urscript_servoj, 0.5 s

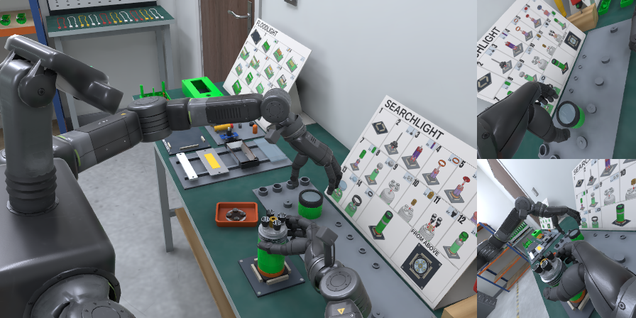R joints 71 55 -72 108 -42 28 -167, 465 -43 913, -40 88 -26, 91 41 0, 68, tips 15 6 124, 21 88 125, 4 89 125, -13 89 122, -28 91 109. L joints 97 25 -78 65 90 -62 -13, 669 79 883, 1 0 -100, -64 77 0, 70, tips 15 -5 124, 21 -89 126, 4 -89 126, -13 -90 122, -27 -88 109. Torso joints 178. Base. Camera 33 -611 1533, 44 72 -53, 85 -52 0
servoj([1.2455, 0.9647, -1.2513, 1.8888, -0.7339, 0.4947, -2.9117]) # right
rq_move(75) # right
set_thumb([0.015, 0.006, 0.124]) # right
set_index([0.021, 0.088, 0.125]) # right
set_middle([0.004, 0.089, 0.125]) # right
set_ring([-0.013, 0.089, 0.122]) # right
set_little([-0.028, 0.091, 0.109]) # right
servoj([1.6852, 0.4318, -1.3530, 1.1267, 1.5692, -1.0845, -0.2197]) # left
rq_move(70) # left
set_thumb([0.015, -0.005, 0.124]) # left
set_index([0.021, -0.089, 0.126]) # left
set_middle([0.004, -0.089, 0.126]) # left
set_ring([-0.013, -0.090, 0.122]) # left
set_little([-0.027, -0.088, 0.109]) # left
set_torso([0.178])
set_base([0.000, 0.000, 0.0000])

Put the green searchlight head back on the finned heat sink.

servoj([1.2477, 0.9667, -1.2515, 1.8922, -0.7350, 0.4933, -2.9093]) # right
set_middle([0.004, 0.088, 0.125]) # right
set_little([-0.027, 0.090, 0.109]) # right
servoj([1.6525, 0.4426, -1.3860, 1.1593, 1.5546, -1.0305, -0.2009]) # left
rq_move(69) # left
set_index([0.021, -0.090, 0.126]) # left
set_little([-0.028, -0.092, 0.108]) # left
